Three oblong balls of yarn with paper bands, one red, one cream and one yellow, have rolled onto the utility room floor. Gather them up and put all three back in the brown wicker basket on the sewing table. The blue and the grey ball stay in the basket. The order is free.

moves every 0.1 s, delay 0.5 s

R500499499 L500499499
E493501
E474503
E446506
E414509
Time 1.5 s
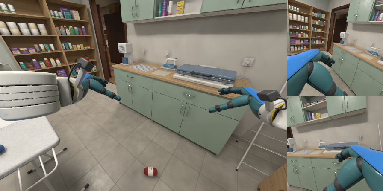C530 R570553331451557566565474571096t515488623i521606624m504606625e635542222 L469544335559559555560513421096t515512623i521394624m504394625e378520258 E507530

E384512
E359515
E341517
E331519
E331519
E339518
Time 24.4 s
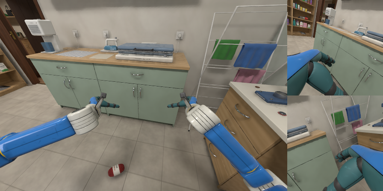C535 R545585356454553571583499555096t515488623i521606624m504606625e603611273 L454585356546553571584501446096t515512623i521394624m504394625e380580276 E500534

R500522499e499524501 L500522499e501524501
R500522499e500524501 L500522499e500524501
R500522499e500524501 L500522499e500524501
R500521499e500523502 L500521499e501523502
R500516500e499521505 L500516499e501521503
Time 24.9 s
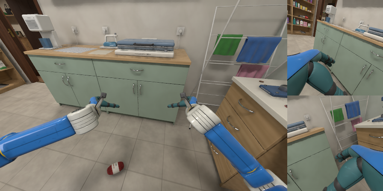C535 R545585356454553571583499555096t515488623i521606624m504606625e603611273 L454585356545553571584501446096t515512623i521394624m504394625e380580276 E500534

R500511500e499515504 L500510500e501515502
R500506500e499508502 L500506499
R500501499
hold
hold
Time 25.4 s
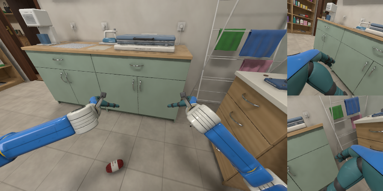C535 R545584356454554571583499555096t515488623i521606624m504606625e603610274 L454584356545553571584501446096t515512623i521394624m504394625e380580277 E500534

hold
R500500499 L501500500
R500503499e500505500 L501503500e501504501
R500508499e500510500 L500508499e501509501
R500514499e500515500 L500514499e500515501
R500518500e500520500 L500518499e500520500
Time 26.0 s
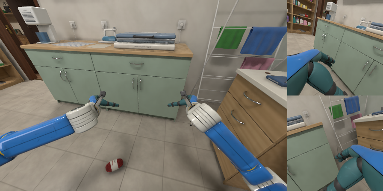C535 R545583356454553571583499555096t515488623i521606624m504606625e602610275 L454583356546553571584501446096t515512623i521394624m504394625e380580277 E500534

R501523500e500523499 L500522500e501523500
R501527500e500526497 L500527499e500527499
R500528499e500527496 L500528499e501527499
R500525499e500525498 L500525499e501526500
R500523499e500524500 L500522500e501524501
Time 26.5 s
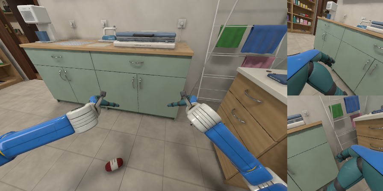C535 R545583356454553571583499555096t515488623i521606624m504606625e603610275 L454584356545553571584501446096t515512623i521394624m504394625e380580277 E500534

R501523499e500524500 L500523500e501525501
R500524499e500525499 L500524499e501525500
R500522499e500524500 L500522499e500524500
R500522499e499524500 L500522499e500523501
R500523499e500524500 L500522499e501524501
